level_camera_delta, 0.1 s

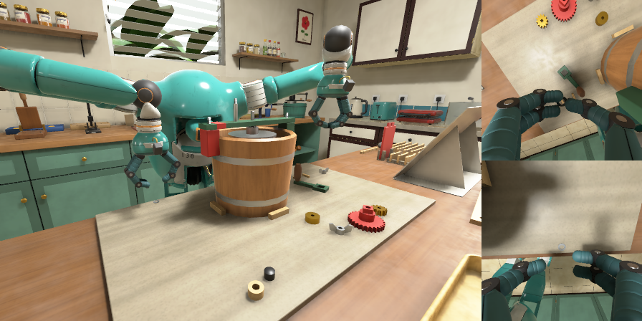R -235 233 572, -2 100 1, -81 -1 -59, 36, tips 0 -30 130, 12 22 130, -12 23 131. L 261 91 666, 0 100 -1, -99 0 -12, 4, tips 0 13 130, 12 -6 131, -12 -9 131. Base. Camera 296, 0 28 96, 100 0 0

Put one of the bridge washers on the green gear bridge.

R500500500499500500494t500505499i500498500m500498500 L452471503500480501496t500496498i500502499m500504498
